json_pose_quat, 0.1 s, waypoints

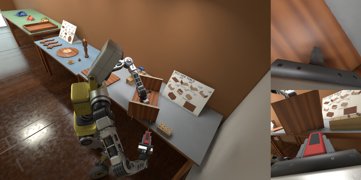R 379 -247 754, 49 87 1, 87 -49 1, 42. L 482 74 772, 31 6 -95, 17 -99 -1, 0. Base. Camera 17 -752 1780, 28 69 -66, 95 -30 9
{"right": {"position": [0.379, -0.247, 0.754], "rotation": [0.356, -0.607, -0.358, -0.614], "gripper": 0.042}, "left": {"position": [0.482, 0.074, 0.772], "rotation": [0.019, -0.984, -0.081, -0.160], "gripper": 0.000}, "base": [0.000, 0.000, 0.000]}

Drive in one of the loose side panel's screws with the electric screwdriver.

{"right": {"position": [0.383, -0.242, 0.755], "rotation": [0.358, -0.607, -0.357, -0.613], "gripper": 0.032}, "left": {"position": [0.477, 0.071, 0.753], "rotation": [0.012, -0.986, -0.078, -0.148]}, "base": [0.000, 0.000, 0.001]}
